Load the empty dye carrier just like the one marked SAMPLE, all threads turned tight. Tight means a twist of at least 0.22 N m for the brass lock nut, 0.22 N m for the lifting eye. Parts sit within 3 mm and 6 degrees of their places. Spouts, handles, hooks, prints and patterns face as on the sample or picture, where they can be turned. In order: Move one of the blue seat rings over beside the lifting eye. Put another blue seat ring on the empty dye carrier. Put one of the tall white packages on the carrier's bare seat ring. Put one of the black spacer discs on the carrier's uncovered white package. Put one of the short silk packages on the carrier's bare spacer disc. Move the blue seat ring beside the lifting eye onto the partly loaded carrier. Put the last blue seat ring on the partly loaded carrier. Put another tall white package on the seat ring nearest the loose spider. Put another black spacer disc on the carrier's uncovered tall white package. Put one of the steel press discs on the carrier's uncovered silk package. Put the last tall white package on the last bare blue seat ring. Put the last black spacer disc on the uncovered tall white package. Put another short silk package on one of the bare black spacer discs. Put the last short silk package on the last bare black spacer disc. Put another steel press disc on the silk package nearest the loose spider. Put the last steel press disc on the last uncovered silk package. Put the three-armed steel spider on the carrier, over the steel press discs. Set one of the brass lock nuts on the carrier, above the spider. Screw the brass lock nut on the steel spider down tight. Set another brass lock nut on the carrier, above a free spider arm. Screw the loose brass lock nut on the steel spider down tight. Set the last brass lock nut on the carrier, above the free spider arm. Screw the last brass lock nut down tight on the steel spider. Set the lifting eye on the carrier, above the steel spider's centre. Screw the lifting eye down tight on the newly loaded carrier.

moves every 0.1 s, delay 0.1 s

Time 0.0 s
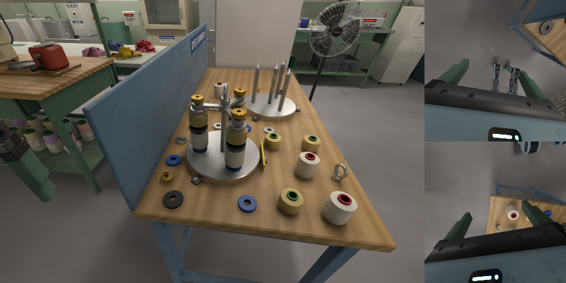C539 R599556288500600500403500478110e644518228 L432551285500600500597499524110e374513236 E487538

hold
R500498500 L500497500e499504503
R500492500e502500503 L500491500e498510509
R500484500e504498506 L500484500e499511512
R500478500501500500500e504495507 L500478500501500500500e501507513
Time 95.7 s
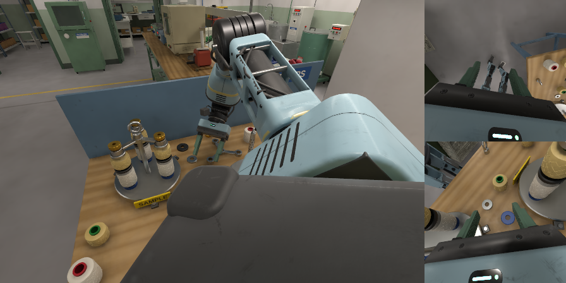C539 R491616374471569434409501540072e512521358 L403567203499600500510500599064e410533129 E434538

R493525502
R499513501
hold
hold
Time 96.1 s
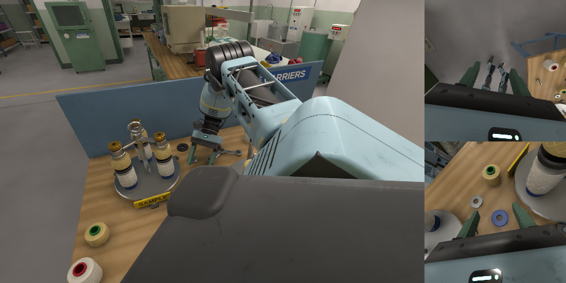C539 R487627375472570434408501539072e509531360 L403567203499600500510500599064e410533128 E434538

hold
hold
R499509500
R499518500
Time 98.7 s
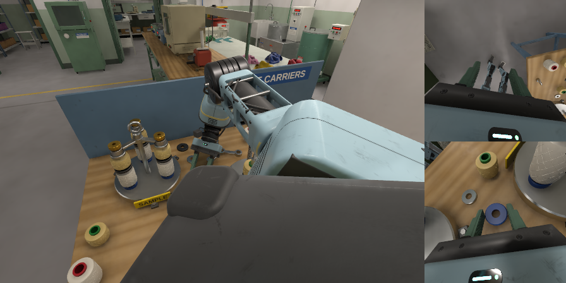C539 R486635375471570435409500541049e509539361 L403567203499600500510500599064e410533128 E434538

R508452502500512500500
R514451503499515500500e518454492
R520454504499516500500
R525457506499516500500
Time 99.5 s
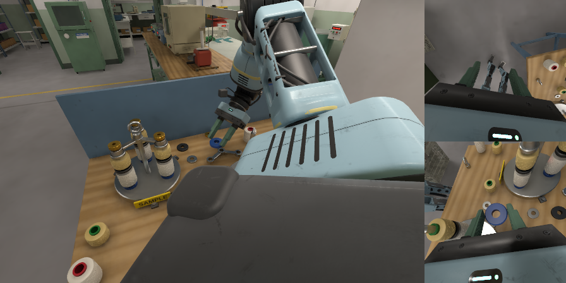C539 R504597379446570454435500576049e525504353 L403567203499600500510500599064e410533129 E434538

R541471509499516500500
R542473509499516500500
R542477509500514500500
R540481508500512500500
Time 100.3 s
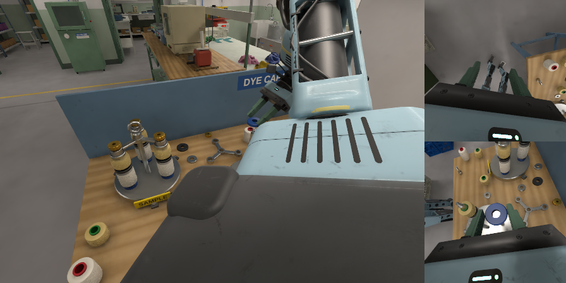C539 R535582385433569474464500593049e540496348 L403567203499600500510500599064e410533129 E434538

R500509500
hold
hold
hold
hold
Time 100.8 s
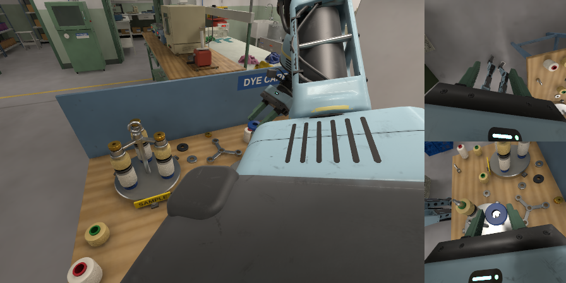C539 R535585385433570474463500593049e541498349 L403567203499600500510500599064e410533129 E434538

R499506500
R499512500
R499514500
R499513501
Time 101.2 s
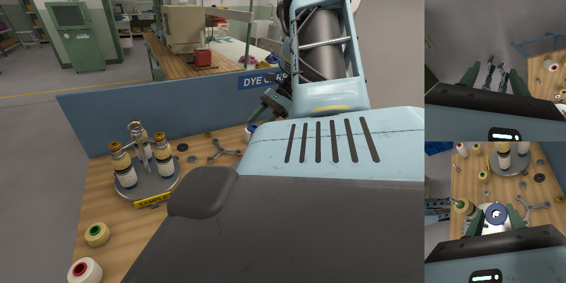C539 R535588385433569474463500593049e542499350 L403567203499600500510500599064e410533129 E434538

R500512500
R500513500
R500518499
R500524499
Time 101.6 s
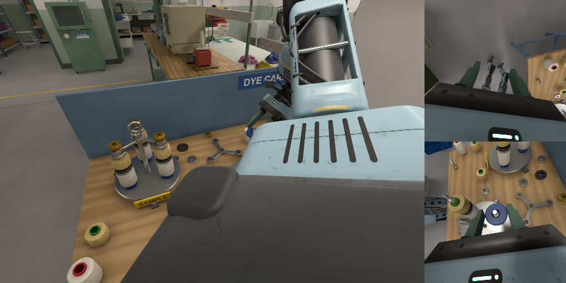C539 R534594386433570474463500593049e543502352 L403567203499600500510500599064e410533129 E434538

R499532499
R499538499
R499540499
R499540499
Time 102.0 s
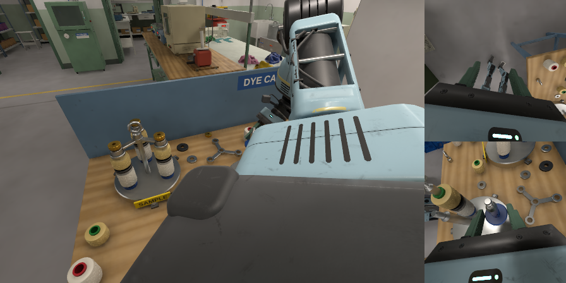C539 R534608386433570474463500593049e546510356 L403567203499600500510500599064e410533128 E434538

R499540499
R499539499
R499535499
R499530499
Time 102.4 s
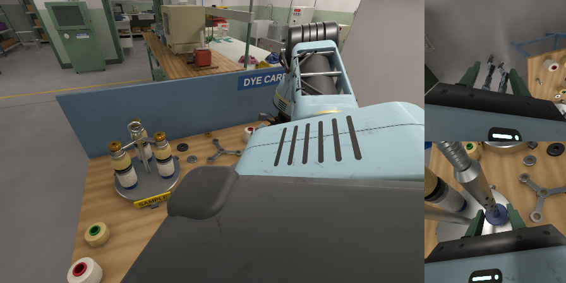C539 R535625386433570474463500593049e551522360 L403567203499600500510500599064e410533128 E434538

R499521499
R499512499
R499506499
hold
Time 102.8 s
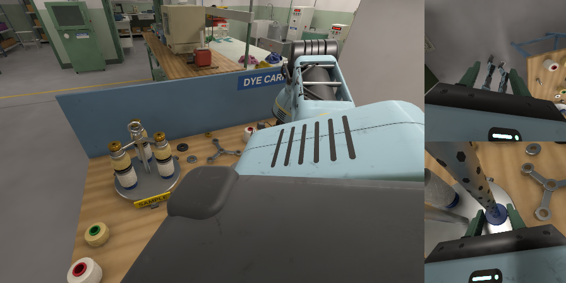C539 R534632386433570474463500593049e555530361 L403567203499600500510500599064e410533128 E434538

hold
hold
R500500500
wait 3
R500500500500500500514
hold
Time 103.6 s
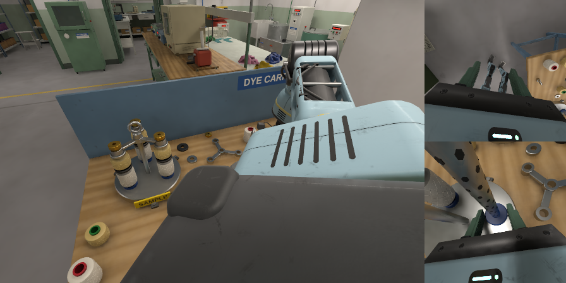C539 R535632386433569474463500593049e555530361 L403567203499600500510500599064e410533129 E434538

hold
hold
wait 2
R506494502
R512487505500501500500
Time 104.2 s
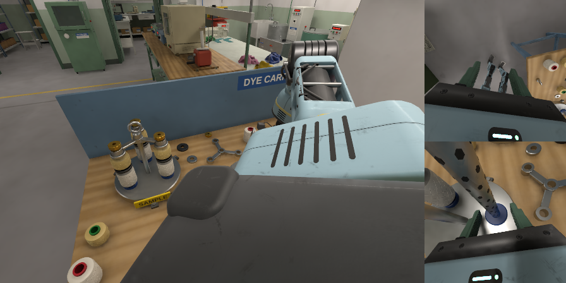C539 R535632386433569474463500593063e555530361 L403567203499600500510500599064e410533129 E434538

R518479510500506500500
R522475514500511500500
R521474518500516500500
R519476521500518500510
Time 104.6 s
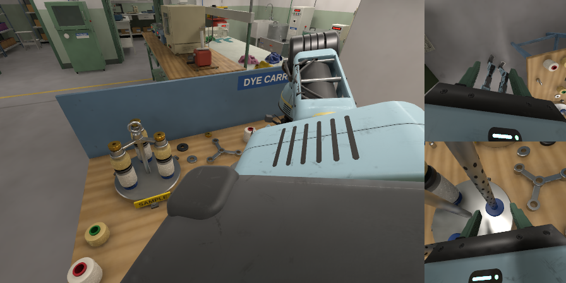C539 R542624390431570480471500596063e554526360 L403567203499600500510500599064e410533129 E434538

R516477524499519500500
R512479528499519500500
R508482532500519500500
R504485534500519500500
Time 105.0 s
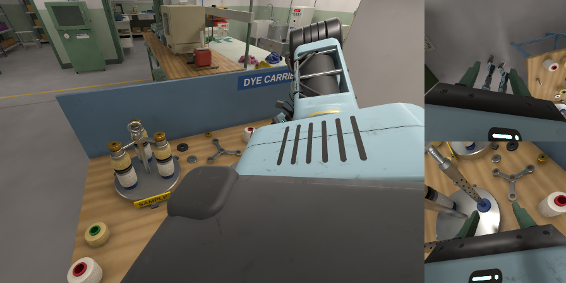C539 R549614400428569499499500600073e554521359 L403567203499600500510500599064e410533129 E434538

R501487536500519500500
R498490537500518500500
R495494538500518500500
R494497538500519499500
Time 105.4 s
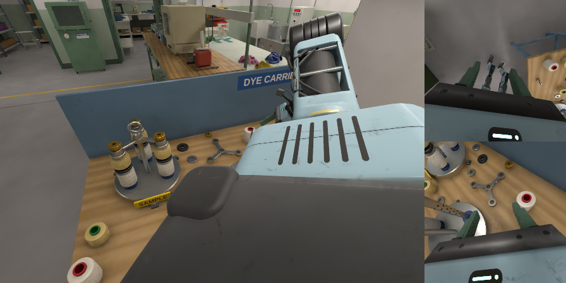C539 R549608415430569519526501597073e553520359 L403567203499600500510500599064e410533129 E434538

R493501537500519499500
R492505535501519500500
R493513532501516500500
R494520527500513500500
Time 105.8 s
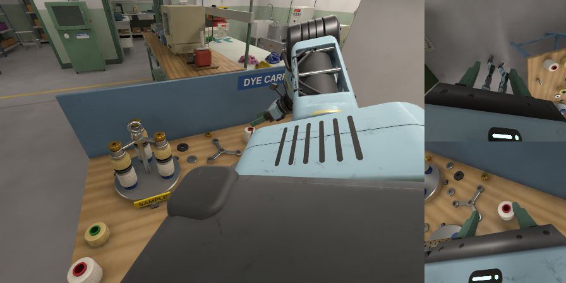C539 R546608431438569537552500585073e551521359 L403567203499600500510500599064e410533129 E434538

R496522516500508499500
R498520506
R500512501
hold
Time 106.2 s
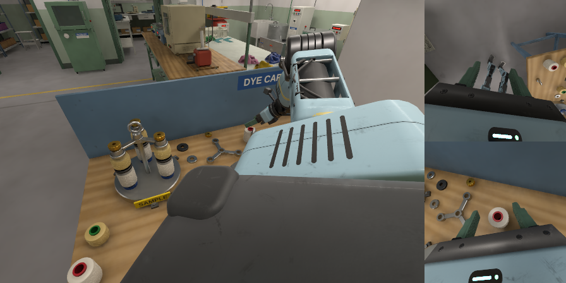C539 R544617439444570545562500578073e553527361 L403567203499600500510500599064e410533128 E434538

hold
hold
hold
R499509500500500500497
R498518501500500501496
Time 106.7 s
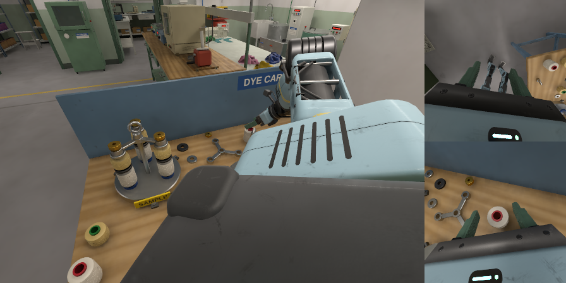C539 R544618439444570545562500578073e553528361 L403567203499600500510500599064e410533129 E434538

R499525501500500501497
R499526500
R500521500500500500497
R500514500
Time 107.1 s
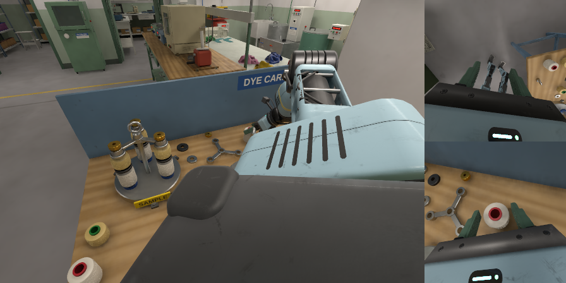C539 R544627439443569545562500578067e557536362 L403567203499600500510500599064e410533128 E434538

R500507500500500500497
hold
R500500500500500500497
hold
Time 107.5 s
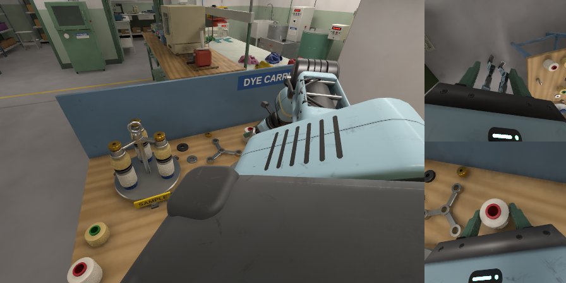C539 R544631439443569545562500578061e559540361 L403567203499600500510500599064e410533129 E434538

R500500500500500500497
hold
R500500500500500500497
hold
hold
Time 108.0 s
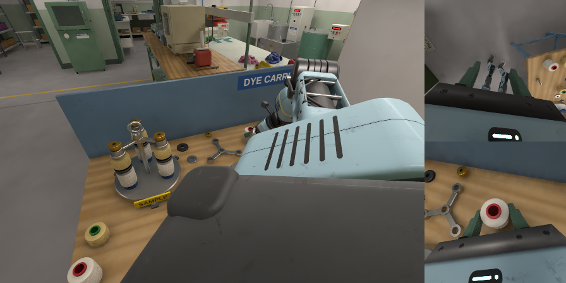C539 R544631439443569545562500578054e559540362 L403567203499600500510500599064e410533129 E434538

hold
R500500500500500500497
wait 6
R500500500500500500497
R500500500500500500496
R500500500500500500508
R500500500500500500508
hold
hold
hold
R500491500
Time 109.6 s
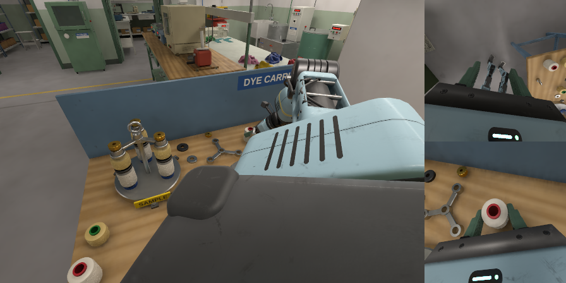C539 R544631439443569545562500578051e559540361 L403567203499600500510500599064e410533129 E434538

R500480500500499500500
R499466499500496500500
R499457497500491500500
R498452494500486500500
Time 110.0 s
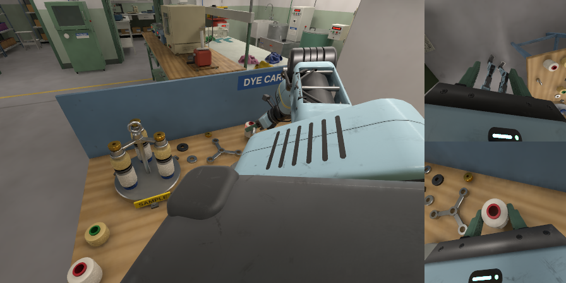C539 R544621439441569542559500581051e556534362 L403567203499600500510500599064e410533128 E434538

R497453491500483500500
R497454488500482500500
R496454485500482500500
R495456480500482500500
